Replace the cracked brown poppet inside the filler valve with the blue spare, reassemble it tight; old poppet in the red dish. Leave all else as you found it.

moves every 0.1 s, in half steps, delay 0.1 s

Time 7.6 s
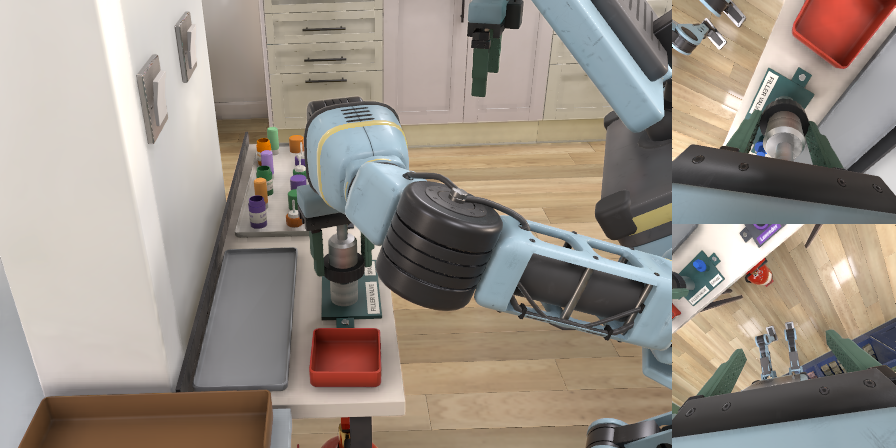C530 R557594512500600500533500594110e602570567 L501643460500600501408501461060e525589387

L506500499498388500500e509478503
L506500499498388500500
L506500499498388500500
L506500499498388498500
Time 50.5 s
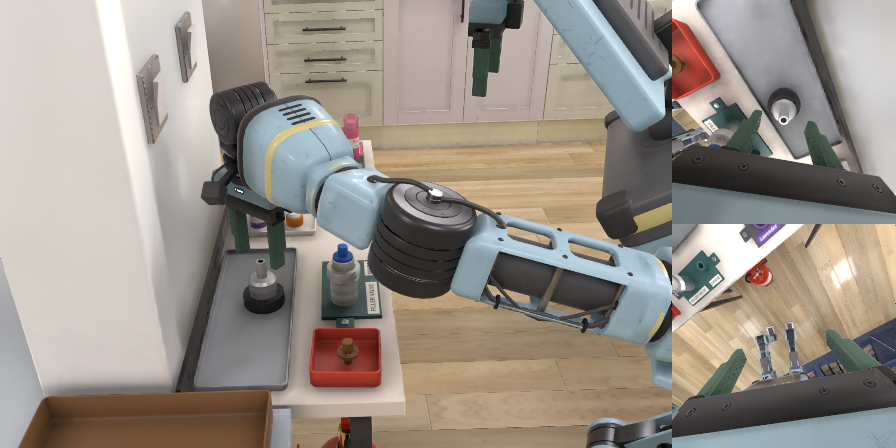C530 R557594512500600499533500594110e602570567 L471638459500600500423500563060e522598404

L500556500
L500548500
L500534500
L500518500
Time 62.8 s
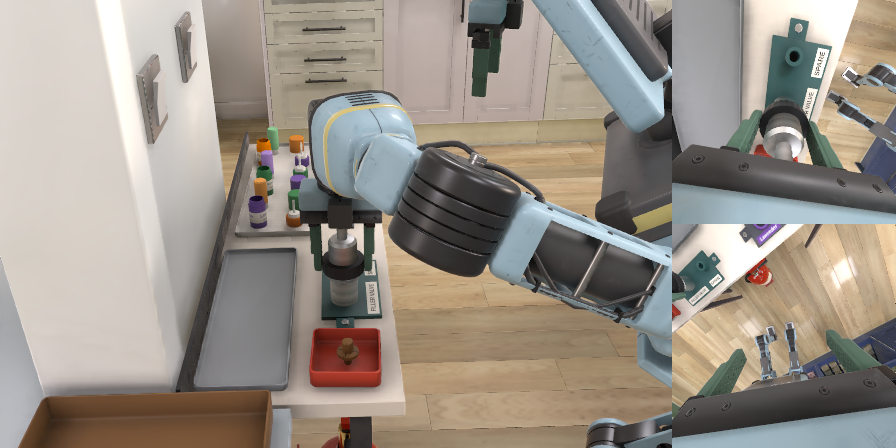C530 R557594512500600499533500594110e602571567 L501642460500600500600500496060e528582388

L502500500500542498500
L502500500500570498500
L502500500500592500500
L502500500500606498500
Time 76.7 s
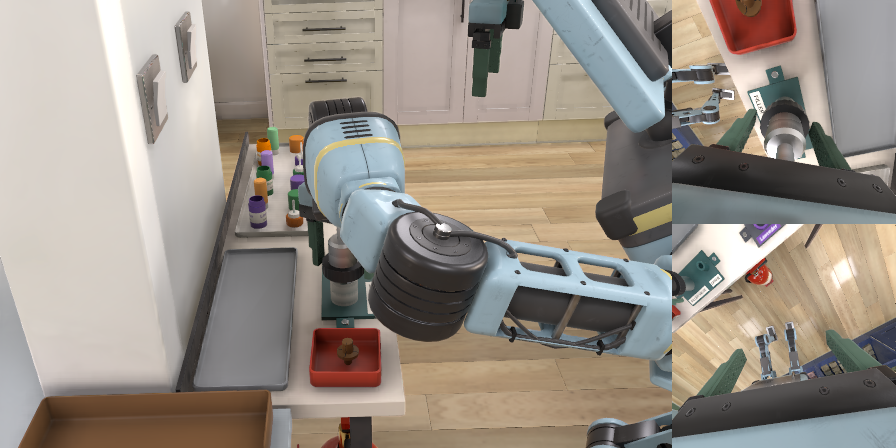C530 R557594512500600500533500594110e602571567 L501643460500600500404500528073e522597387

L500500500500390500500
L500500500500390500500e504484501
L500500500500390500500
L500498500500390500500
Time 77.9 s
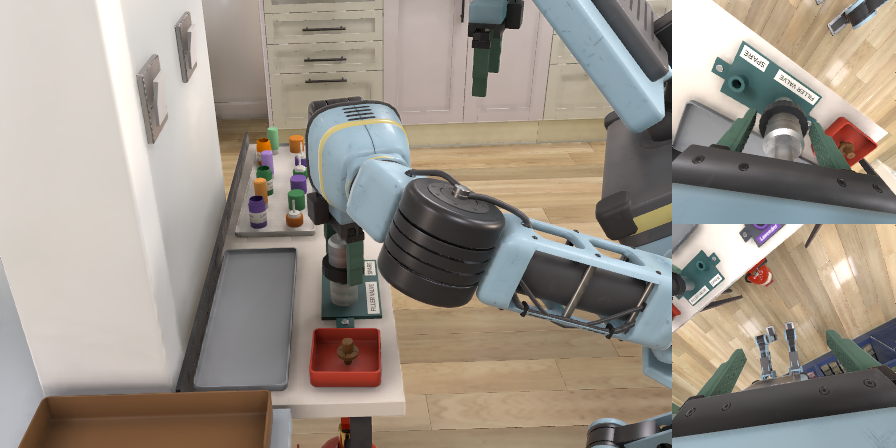C530 R557594512500600499533500594110e602571567 L501643460500600500555500417073e526587387

L500500500500388500500
L500500500498400500500e509478504
L502500500498418500500
L500500500500444502500
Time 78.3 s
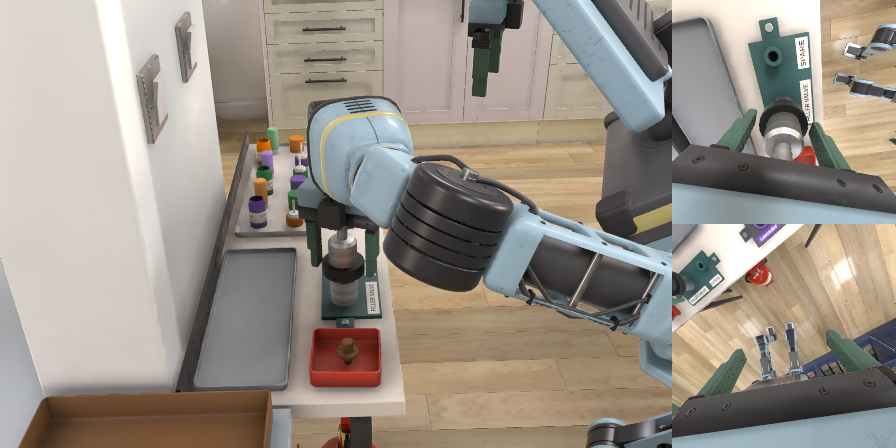C530 R557594512500600500533500594110e602570567 L501643460500600500596500471073e527584388

L500500500500474500500
hold
L500500500500500500500
hold
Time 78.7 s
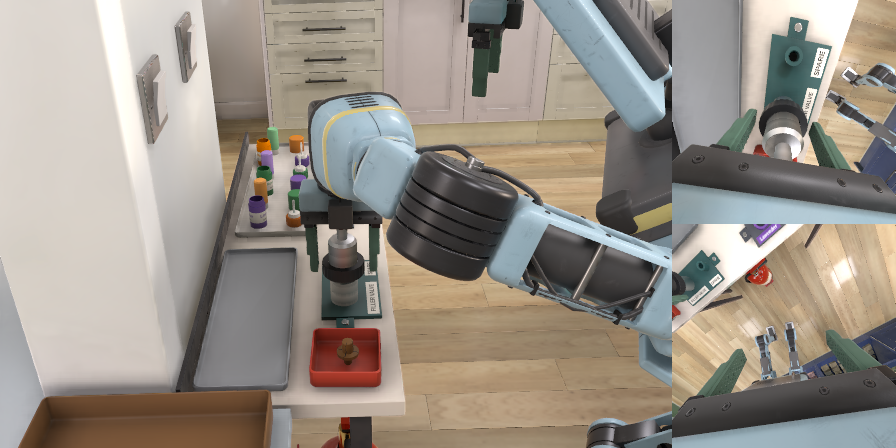C530 R557594512500600500533500594110e602570567 L501642460500600500600500497073e527583388

hold
L500500500500500500460
L500500500500500500460
L500500500500500500460
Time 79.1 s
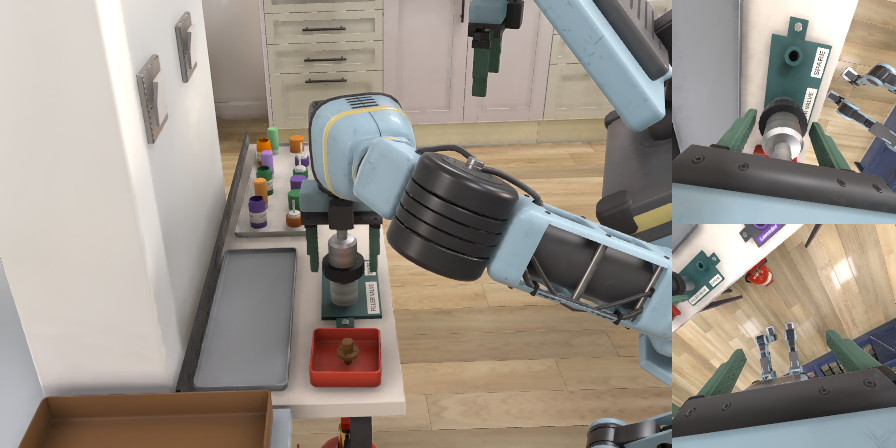C530 R557594512500600499533500594110e602570567 L501643460500600500600500497063e527583388

L502500500500500500460
L502500500500500500490
L502500500500500500490
L502500500500516500490
L502500500500540500500
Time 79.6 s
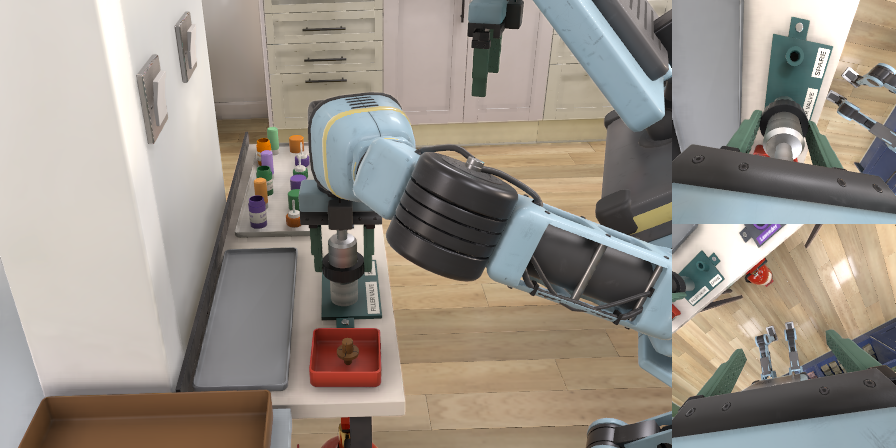C530 R557594512500600499533500594110e602570567 L501643460500600500600500497059e527583388

L502500500500568498500
L502500500500590498500
L502500500500602498500
L502500500500606498500e495514497
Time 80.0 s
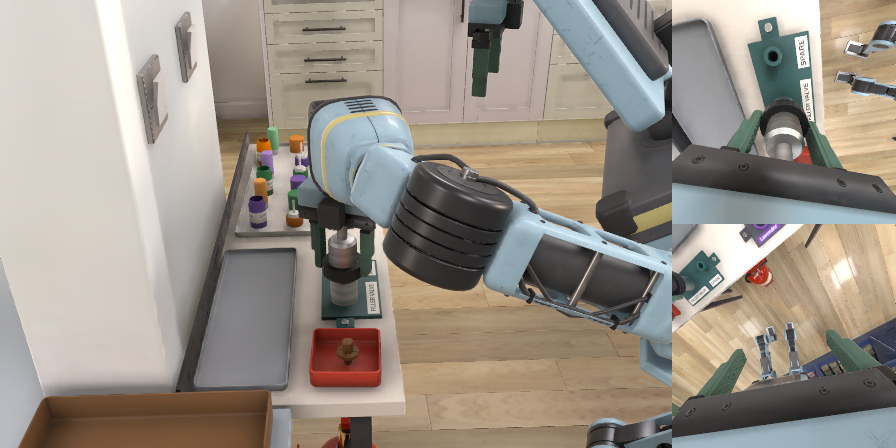C530 R557594512500600499533500594110e602570567 L501643460499600500589500454059e526585387

L504500499500608498500
L504500499500608498500
L504500499500608498500
L504500499500606498500
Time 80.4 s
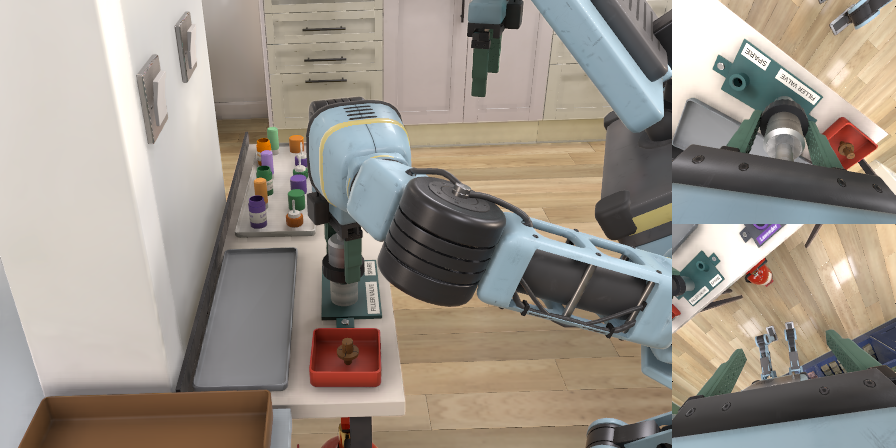C530 R557594512500600499533500594110e602571567 L501643460499600500530500404059e525589387

L504500499500606498500e496510501
L504500499498608498500
L504500497498608498500
L504500497498608498500
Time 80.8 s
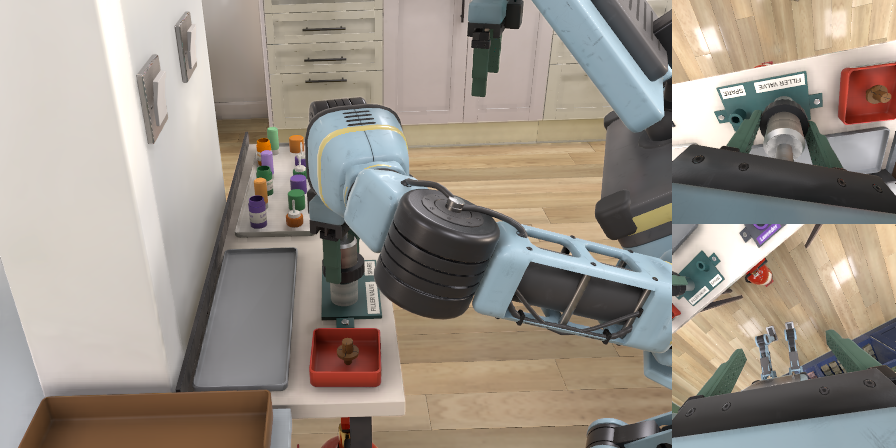C530 R557594512500600500533500594110e602570567 L501643460499600501445500417059e524593386

L504500497498606498500
L502500498498606498500e496512503
L502500498498608498500
L502500498498608500500
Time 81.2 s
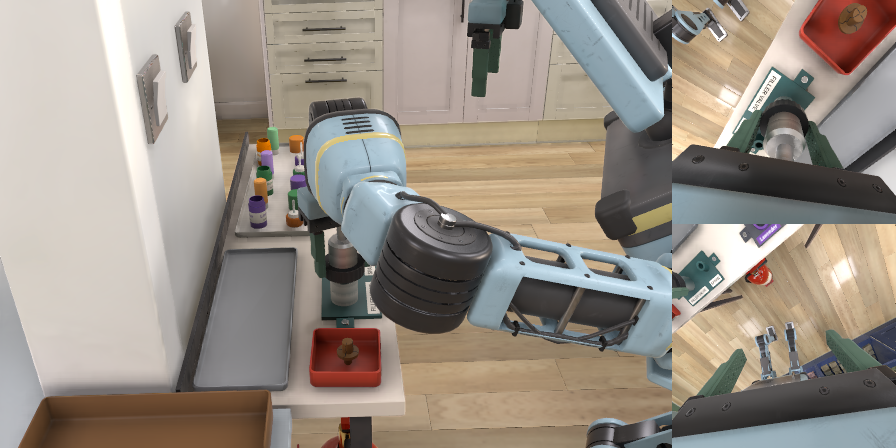C530 R557594512500600499533500594110e602571567 L501643460500600501402500481059e523596386

L502500498498606500500
L502500498498606500500e498508500
L500500498498606500500
L500500498498606500500
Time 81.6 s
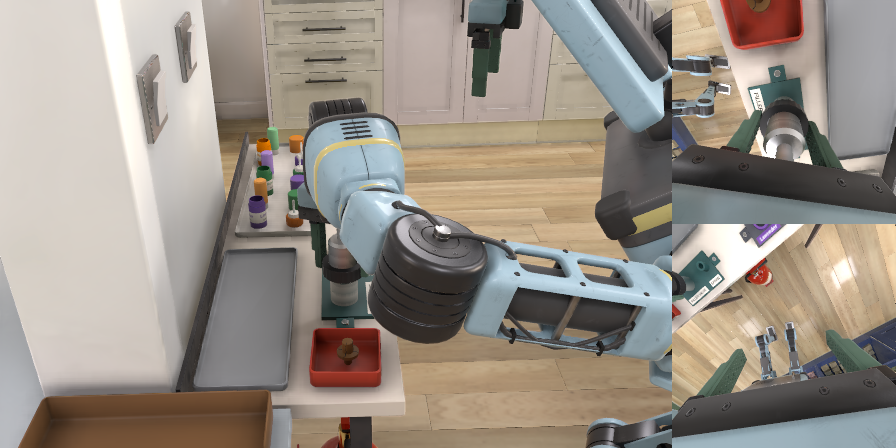C530 R557594512500600499533500594110e602570567 L501643460500600501417500556059e522599386

L500500498498608500500e498508502
L500500498498608500500
L500500498498606500500
L500500500500606500500
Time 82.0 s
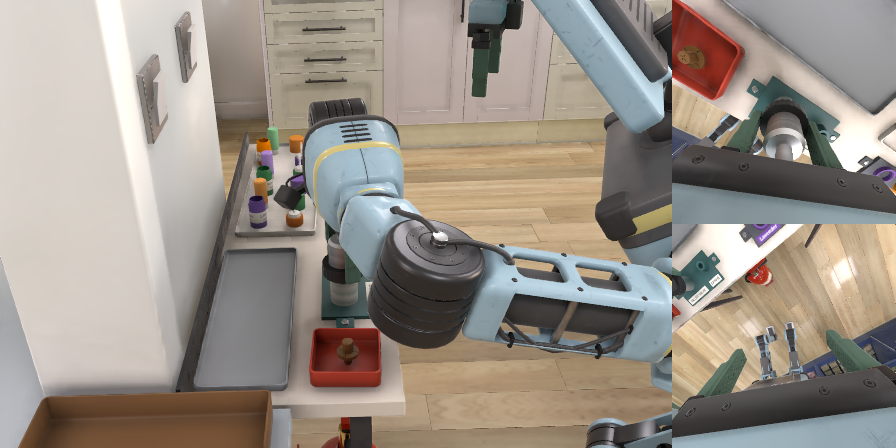C530 R557594512500600499533501594110e602571567 L501643460500600500481500598059e521601387

L500500500500608500500e499502504
L500500500500608500500
L500500500500598500500
L500500500500582500500
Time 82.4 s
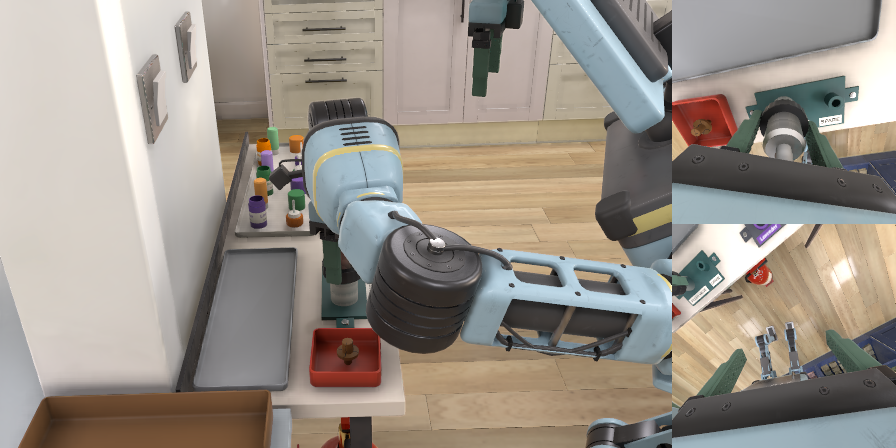C530 R557594512500600500533500594110e602571567 L501643460500600500547500588059e521602387

L500500500500558500500
hold
L502500500500526500500
hold
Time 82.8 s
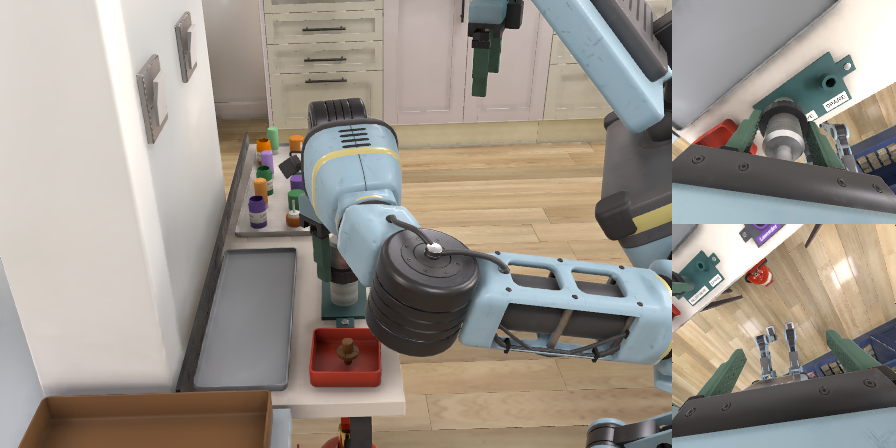C530 R557594512500600499533501594110e602571567 L501643460500600500574500567060e521603387

hold
L502500500500518500530
hold
hold
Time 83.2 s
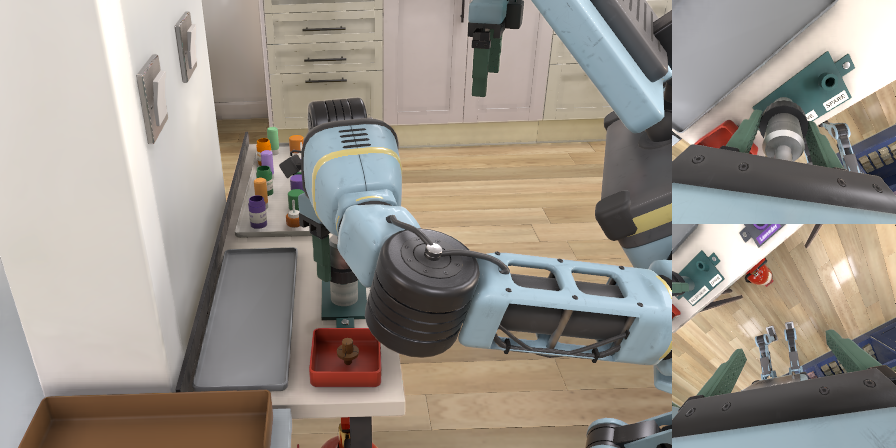C530 R557594512500600499533500594110e602571567 L501643460500600500575500566062e521603387

hold
hold
hold
L500488500500500500500
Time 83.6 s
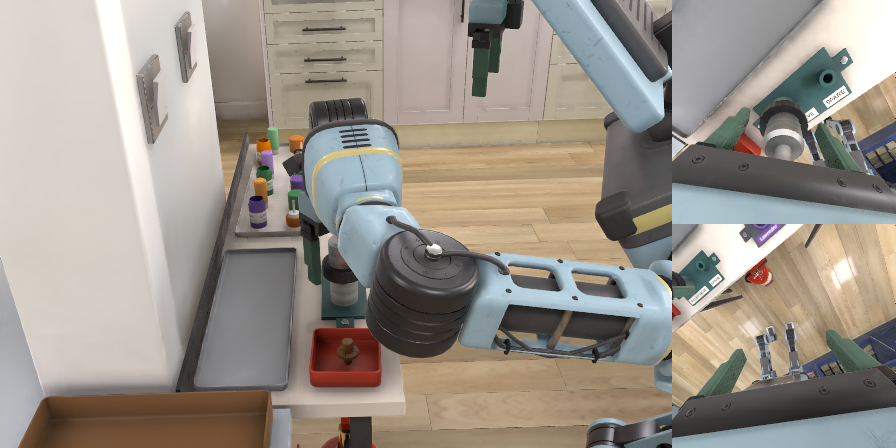C530 R557594512500600499533500594110e602571567 L501643460500600500579500561090e521603387

L500464500500498500500
L500438500500492500500
L500416500500480500500
L502406500500470500500e517434513
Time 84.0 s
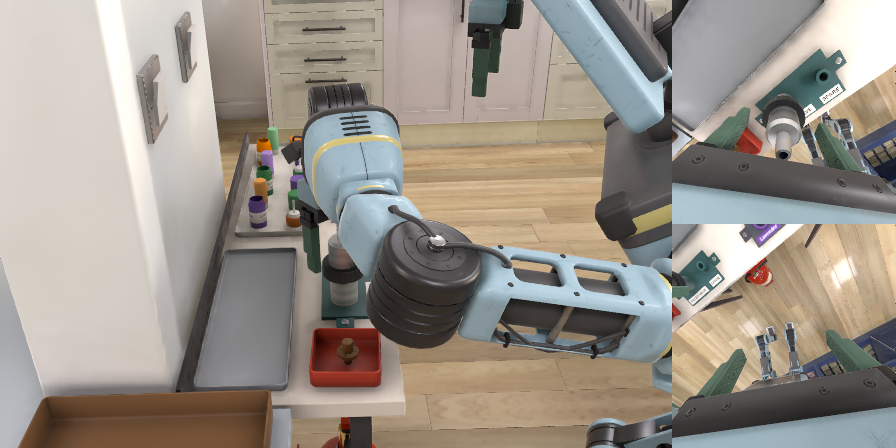C530 R557594512500600500533500594110e602571567 L501636460500600500578500563090e521600388

L502402500500468500500e523424514
L518412501500470500500e522436510
L541432501498470500500e519456503
L565450501498470502500e517464493
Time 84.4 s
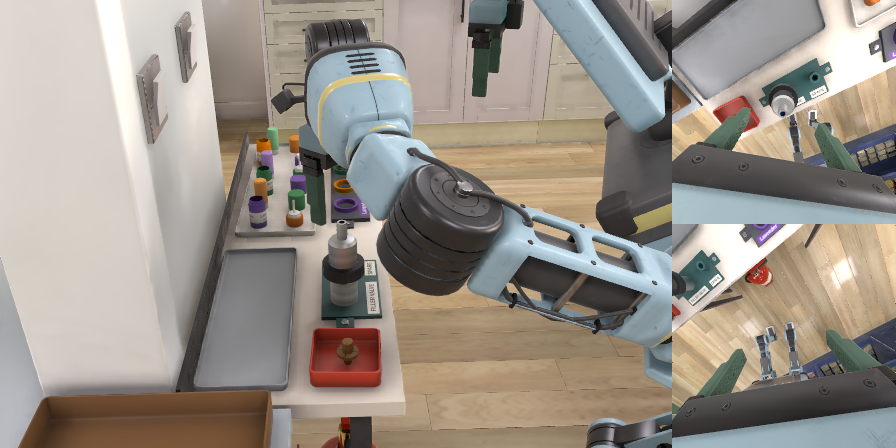C530 R557594512500600500533500594110e602571567 L502616460500600500562500578090e525587391

L583464499500470500500e516470485
L581474500500474500500
L565482501500480500500
L541490501500486498500
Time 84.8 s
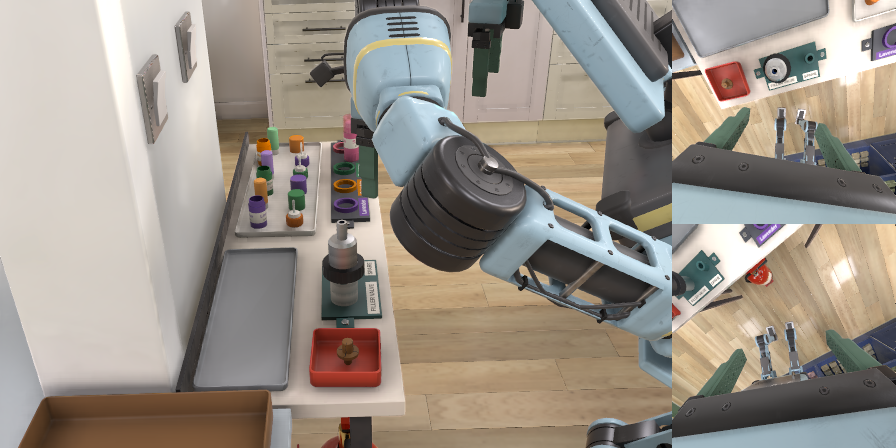C530 R557594512500600499533500594110e602571567 L518608460499600500544500590090e529580389

hold
L502500500
hold
hold
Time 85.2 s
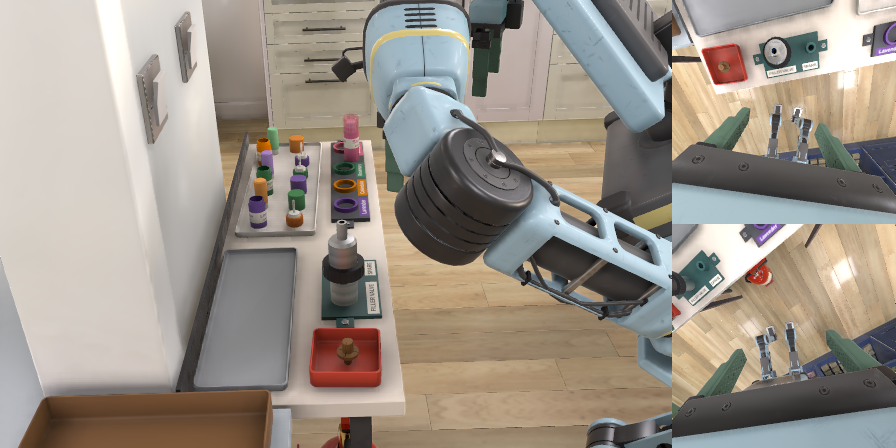C530 R557594512500600499533500594110e602571567 L523606460500600500538500592090e530578389

hold
hold
hold
hold
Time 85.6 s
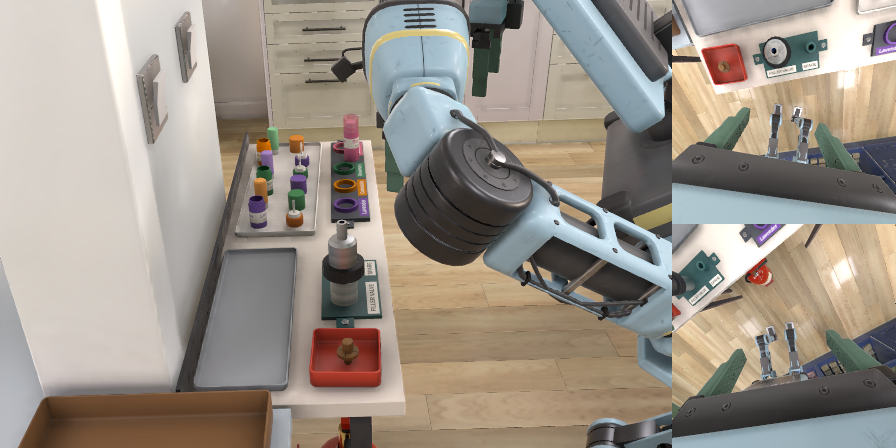C530 R557594512500600499533500594110e602571567 L523606460500600500539500592090e530578389

hold
hold
hold
hold
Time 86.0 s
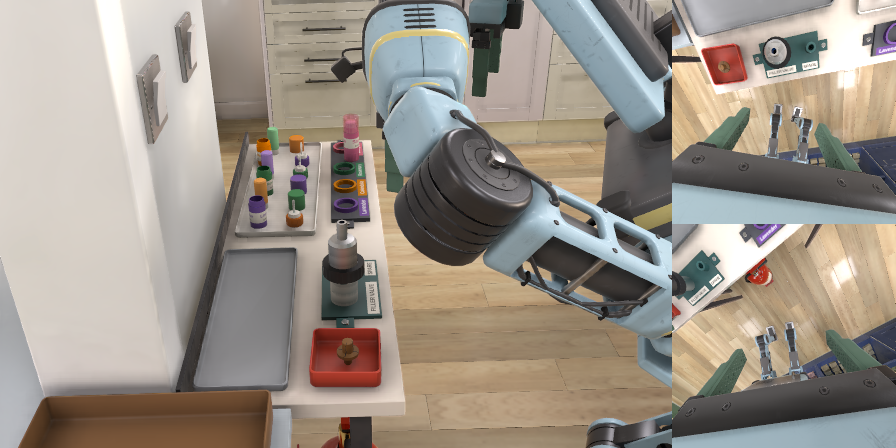C530 R557594512500600500533500594110e602571567 L523606460500600500539500592090e530578389

done
